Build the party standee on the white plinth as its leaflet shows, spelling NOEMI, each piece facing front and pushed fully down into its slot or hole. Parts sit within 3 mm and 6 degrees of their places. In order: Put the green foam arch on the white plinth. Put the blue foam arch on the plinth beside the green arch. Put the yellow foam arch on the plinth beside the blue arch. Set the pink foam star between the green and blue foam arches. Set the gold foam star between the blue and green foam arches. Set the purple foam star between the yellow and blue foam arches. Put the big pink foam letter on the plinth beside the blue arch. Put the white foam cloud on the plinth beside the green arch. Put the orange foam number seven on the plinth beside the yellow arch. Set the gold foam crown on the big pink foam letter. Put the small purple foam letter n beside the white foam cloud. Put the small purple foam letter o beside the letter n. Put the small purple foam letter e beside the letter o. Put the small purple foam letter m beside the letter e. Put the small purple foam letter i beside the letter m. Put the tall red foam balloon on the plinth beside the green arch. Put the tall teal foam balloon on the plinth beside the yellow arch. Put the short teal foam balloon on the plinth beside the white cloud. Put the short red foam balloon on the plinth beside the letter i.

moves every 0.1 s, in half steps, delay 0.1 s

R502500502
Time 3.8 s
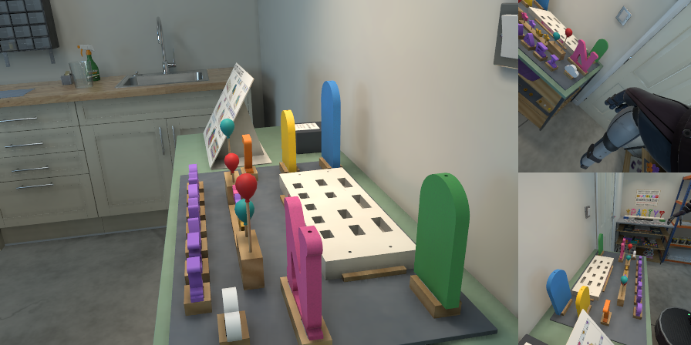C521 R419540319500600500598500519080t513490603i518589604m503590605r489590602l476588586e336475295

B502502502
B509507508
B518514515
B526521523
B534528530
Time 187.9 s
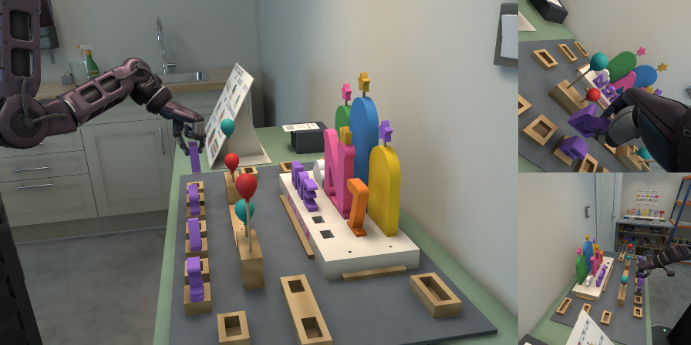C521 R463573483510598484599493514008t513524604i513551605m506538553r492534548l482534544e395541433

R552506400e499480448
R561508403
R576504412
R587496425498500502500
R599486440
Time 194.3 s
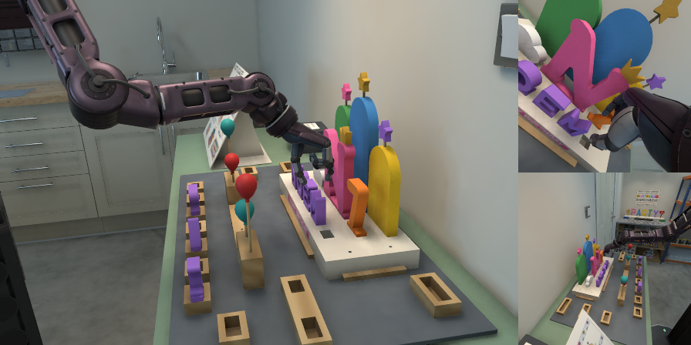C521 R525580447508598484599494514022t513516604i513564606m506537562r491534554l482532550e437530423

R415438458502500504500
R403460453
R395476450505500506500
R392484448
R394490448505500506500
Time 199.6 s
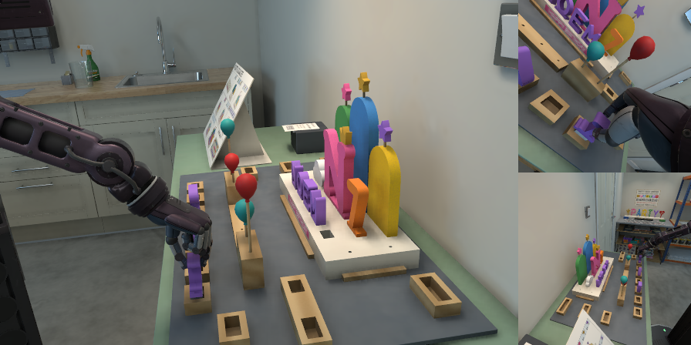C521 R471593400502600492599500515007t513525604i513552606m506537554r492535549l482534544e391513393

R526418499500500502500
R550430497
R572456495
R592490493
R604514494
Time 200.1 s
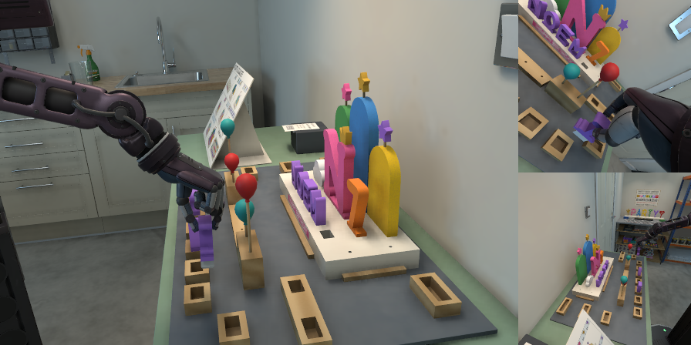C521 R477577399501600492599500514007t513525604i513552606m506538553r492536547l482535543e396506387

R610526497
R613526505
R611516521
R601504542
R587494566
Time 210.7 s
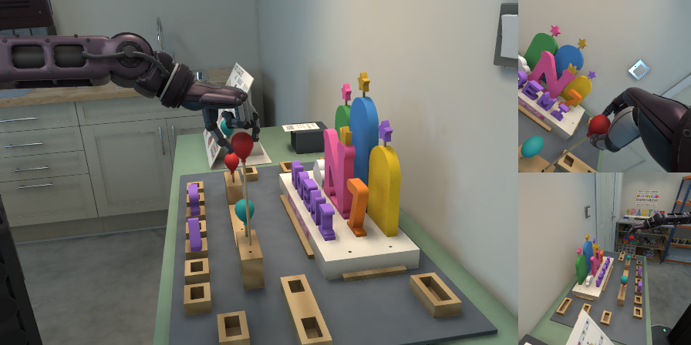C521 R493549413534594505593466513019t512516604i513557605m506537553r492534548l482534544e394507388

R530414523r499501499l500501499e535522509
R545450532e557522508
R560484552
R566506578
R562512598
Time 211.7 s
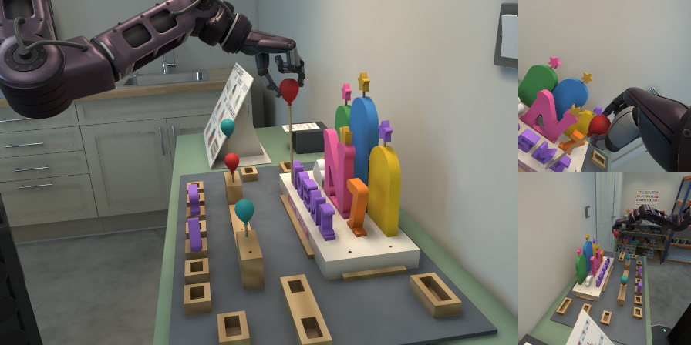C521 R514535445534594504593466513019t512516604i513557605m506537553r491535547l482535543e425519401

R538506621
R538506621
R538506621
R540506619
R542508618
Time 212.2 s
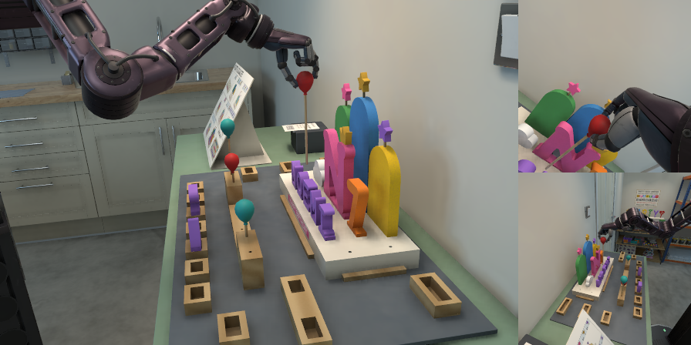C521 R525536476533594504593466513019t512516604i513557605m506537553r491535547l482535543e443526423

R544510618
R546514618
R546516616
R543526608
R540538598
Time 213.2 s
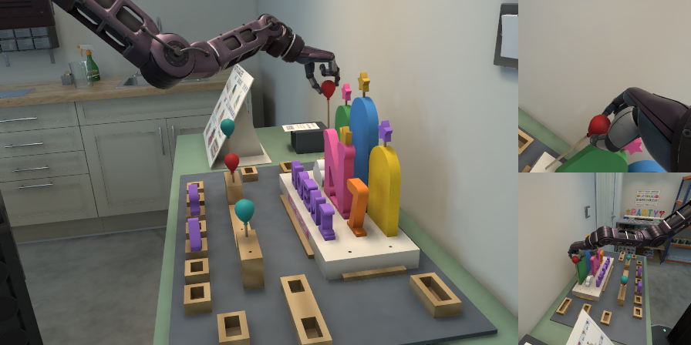C521 R542549518534594504593466513019t512516604i513557605m506537553r491535547l482535543e456523466

hold
Rt502509499r500501499
hold
hold
hold
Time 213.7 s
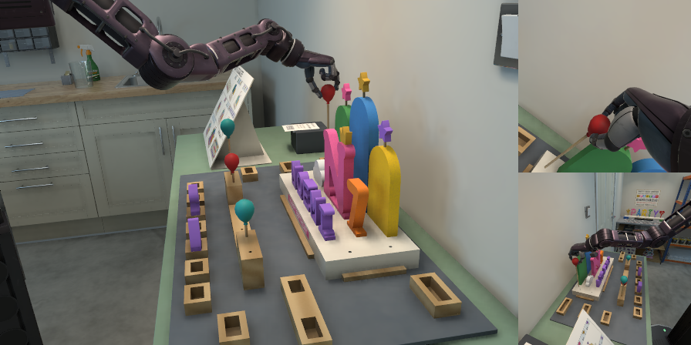C521 R542551518534594504593466513019t513516604i513557605m506537553r491536547l482535543e456524466

hold
R496498498
R494498497
Rt500508499
hold
hold
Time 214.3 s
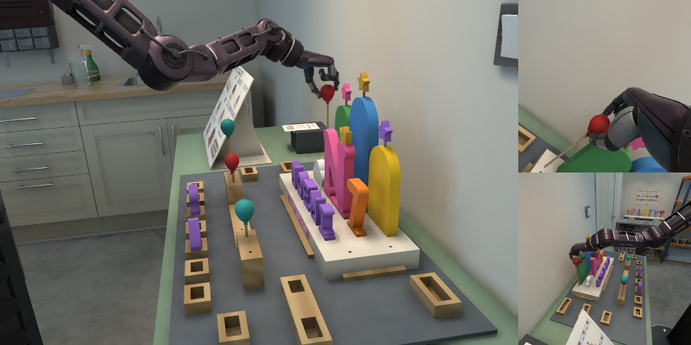C521 R541551517534594505593466513019t514516604i513557605m506537553r491536547l482535543e455524466

hold
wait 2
R496506498
R495514494
R495522494
R498522496
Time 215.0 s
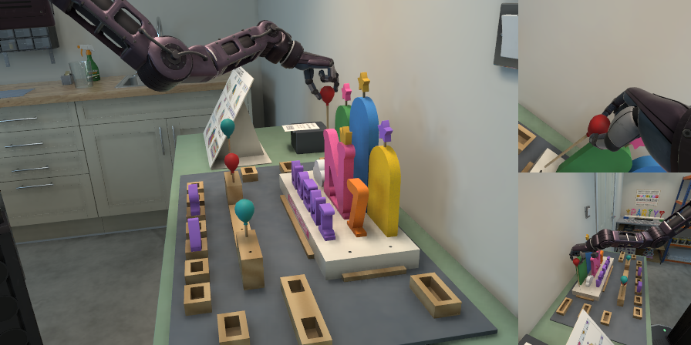C521 R541552517534594505593466513019t513516604i513557605m506537553r491536547l482535543e455525465

R498520500t499509499
R498514502
hold
hold
R496498500
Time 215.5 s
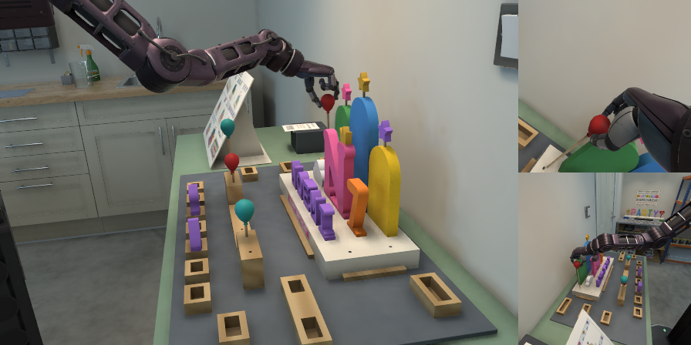C521 R541557517533594505593466513019t512516605i513557605m506537553r491536547l482535543e454525466

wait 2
R498502500
R498506500
R496506500
R496504500
R496502500
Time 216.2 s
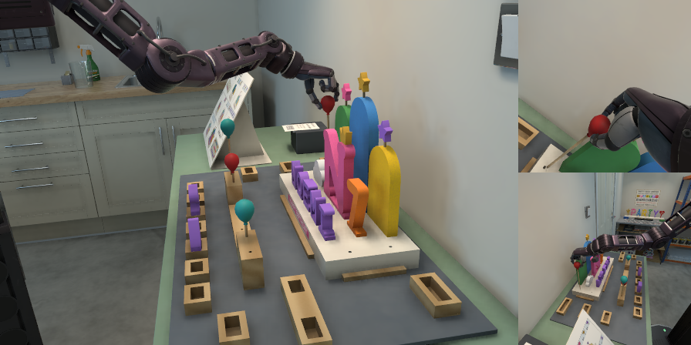C521 R541558516534594505593466513019t512516605i513557605m506537553r491536547l482535543e454525466

hold
hold
R498494500
R498488500
R498476500
R498468500
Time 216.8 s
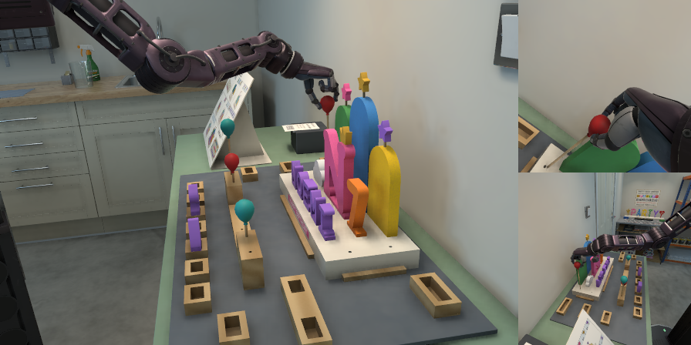C521 R541558516533594505593466513019t512516605i513558605m506537553r491536547l482535543e454526465

R498468500t502508499i501492499
R496476502e507494491
hold
hold
R498498500
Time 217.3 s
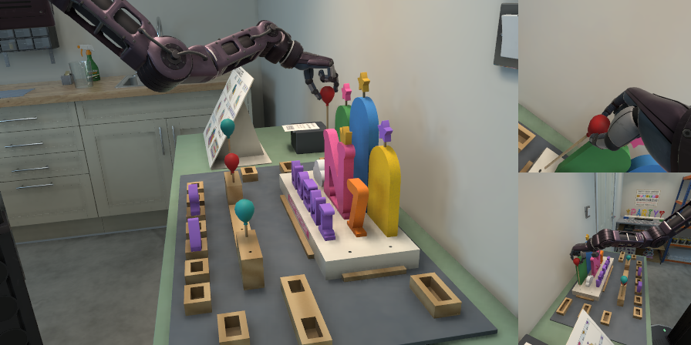C521 R541552516534594505593466513019t513516605i513558605m506537553r491536547l482535543e455525464

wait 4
Rt499508498
hold
hold
R498506502
R500514502
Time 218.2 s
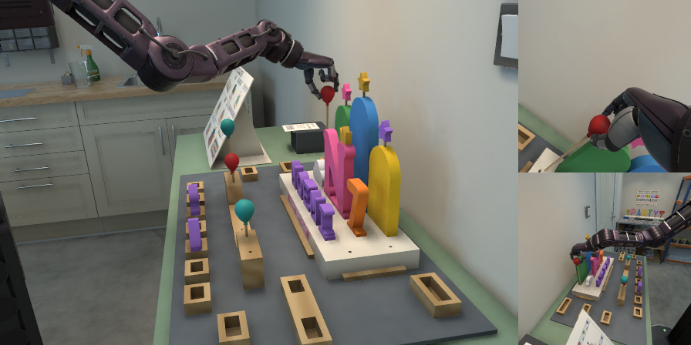C521 R541552516534594505593466513019t512516604i513558605m506537553r491536547l482535543e455524464

R500520504
R500518502
R498516502
R496512500
Rt502508499i501492498
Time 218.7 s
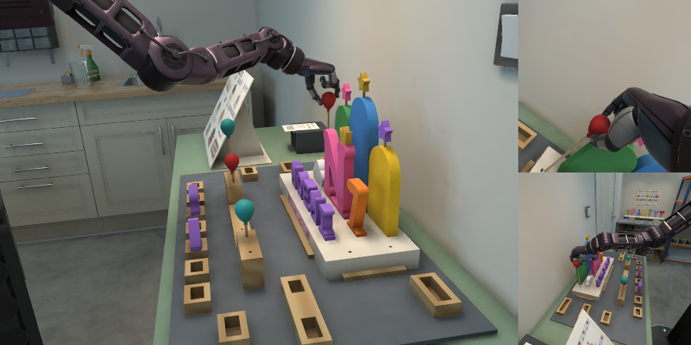C521 R542556517534594504593466513019t512516604i513558605m506537553r491536547l482535543e455525465

R496502500
hold
hold
hold
R498500500
R498502502
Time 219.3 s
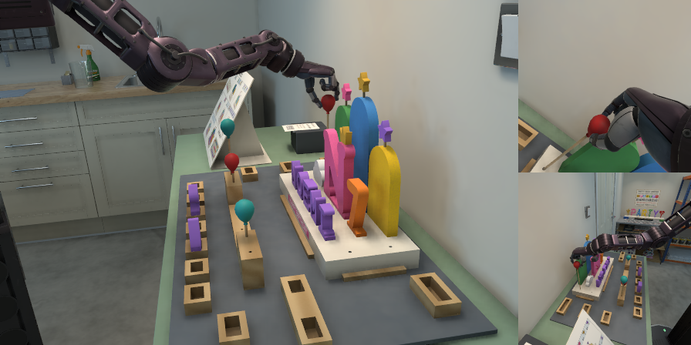C521 R542557517534594505593466513019t513516604i513557605m506537553r491536547l482535543e455525465

R498504502
R496504500
R496502500
hold
R498500500
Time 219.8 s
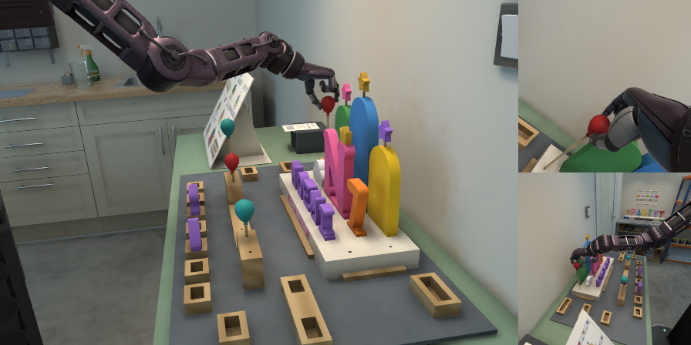C521 R542558517534594505593466513019t513516604i513557605m506537553r491536547l482535543e455525466

Rt499509499
hold
hold
R496500502
R496504502
R496508502
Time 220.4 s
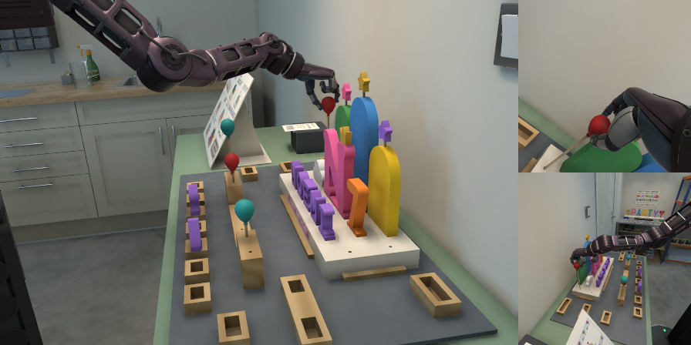C521 R542558517534594505593466513019t512516604i513557605m506537553r491536547l482535543e455525466

R498510500
R498512500
R498512500
R496510500
R496510500
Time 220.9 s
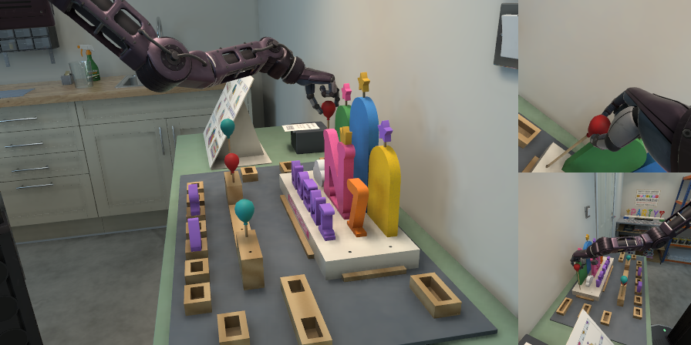C521 R542561517533594505593466513019t512516604i513557605m506537553r491536547l482535543e454525466

R496510500t502509499
R498508500
hold
hold
hold
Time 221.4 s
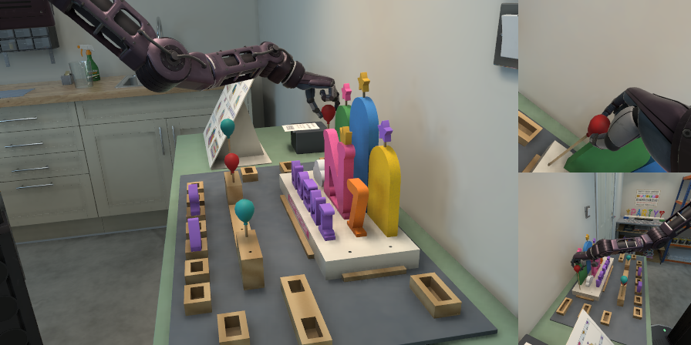C521 R542563517534594505593466513019t513516605i513557605m506537553r491536547l482535543e454525467

R496496500t500504499i500496499
R496494500t499500500i500499500
Rt500498500i500502500
R498496500t500496500i500504500
Rt500492500i500511500m500499502r500500501l500500501
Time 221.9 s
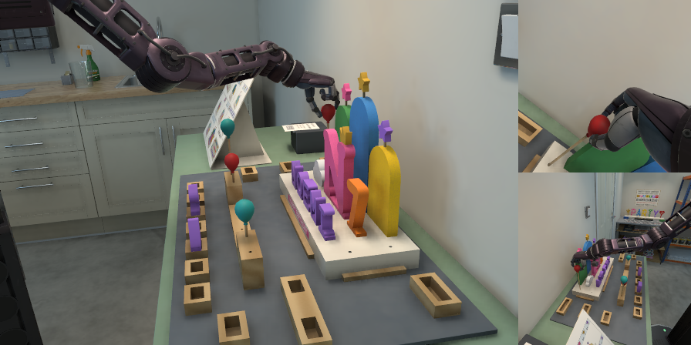C521 R542563517533594505593466513021t513514605i513559605m506537553r491536547l482535543e454525467

Rt500494500m500500505r500497503l501498502
Rt500497500m500500506r500498505l500499504
Rt500501500i500502500m500500505r500499503l500499503
Rt500501500m499500505r500500502
Rr500500502l500500501
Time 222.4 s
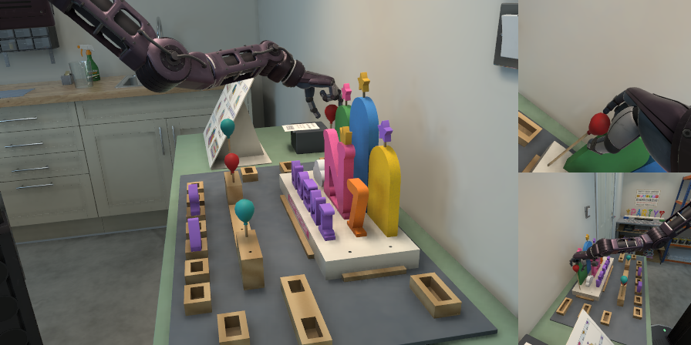C521 R542563517534594505593466513031t513509605i512569605m506537559r492534551l482533546e454525467

R496490502t500499500i500501500l500500501
R496476502m500500501r500500502l500500501
R494450501r500500502l501500501
R492422499l501500501
R479412494502500500500r500500502l500500501
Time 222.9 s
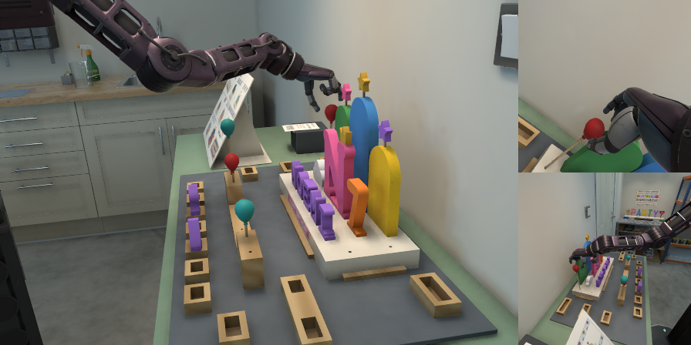C521 R541557517534594505593466513032t513508605i512570605m505537562r492534554l482533548e454525466

R465424491504498500500l500500501
R442454488504498500500l500500501
R420486484506498499500e463534451
R398512484508496501500
R386526485510496503500l500500501
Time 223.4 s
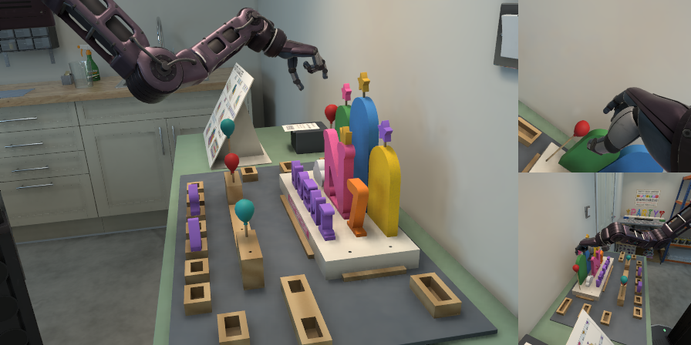C521 R529545514534594509593465513032t513508605i512570605m505537562r492534556l482533549e451529459

R378530488512496503500
R378530488512496501500
R376528488510496501500
R378522486510496501500
R380520484508496501500e411520453
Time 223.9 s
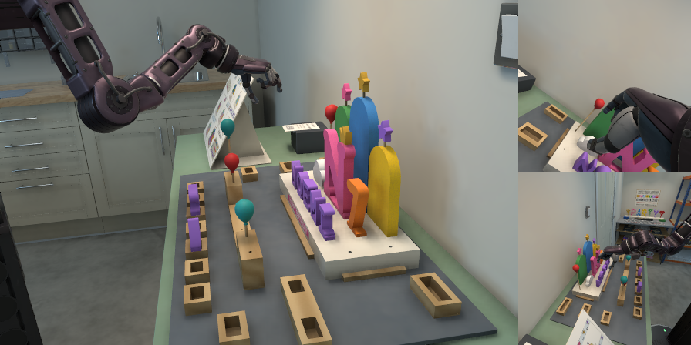C521 R504550511533593517593465513032t513508605i512570605m505537562r492534556l482533550e432539446

R386518483506498501500e413512454
R406522485
R439528492
R468530497
R488526501
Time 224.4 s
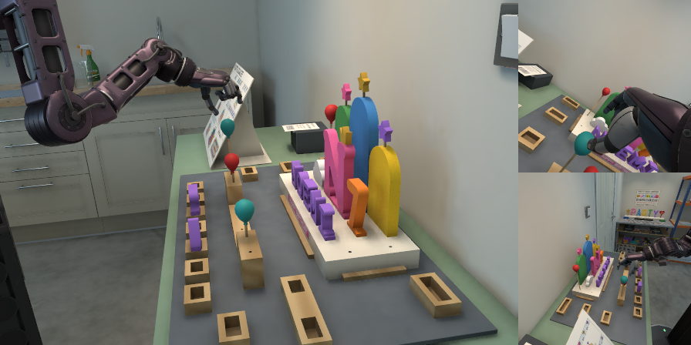C521 R480556507532592522593465513032t513508605i512570605m505537562r492534556l482533550e413542437

R498516502
hold
hold
R498500502
hold
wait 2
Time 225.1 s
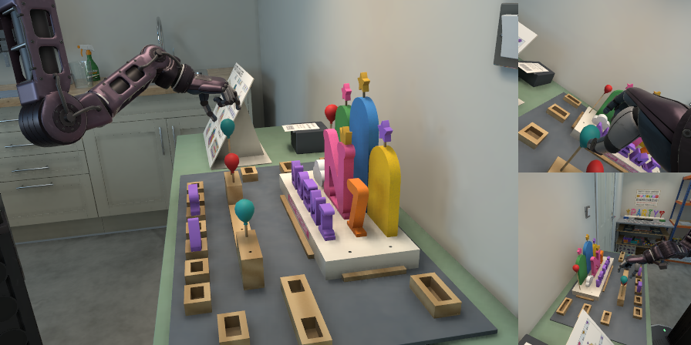C521 R479559507532592522593465513032t513508605i512570605m505537562r492534556l482533550e411542437

hold
R500502504
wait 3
R500506502t500505500i500495500
R500514502
R498526502i500495500
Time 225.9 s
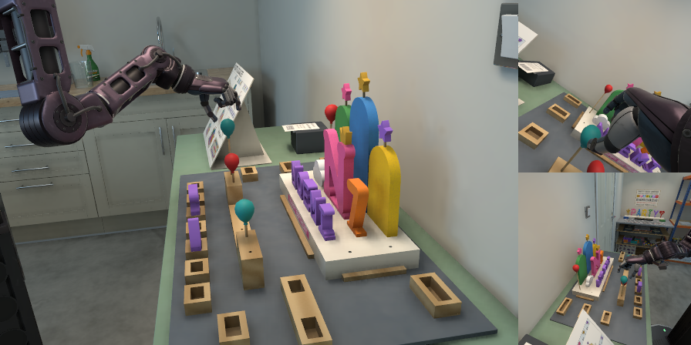C521 R479559507532592522593465513032t513508605i512570605m505537562r492534556l482533550e411542437

R498534502t500504500i500495500
R498532502500500502500t500504500i500495500
R498524502t500504500i500495500
Rt500504500i500495500
R500506502t500505500i500495500
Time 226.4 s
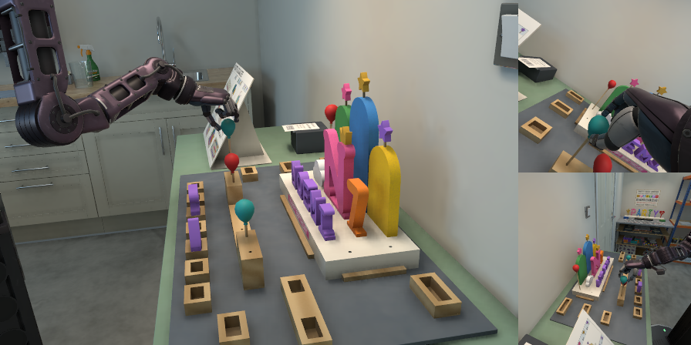C521 R479566507531593522593466513021t513516605i513561605m505537562r492534556l482533550e409542437

Rt500502500i500498500
Rt500506499i501493499m500500499r500500499l501500499
R498500502t500507498i501491498m500500497r500500497l501500498
Rt500509498i501489497
Rt500509498m500500497l500500498
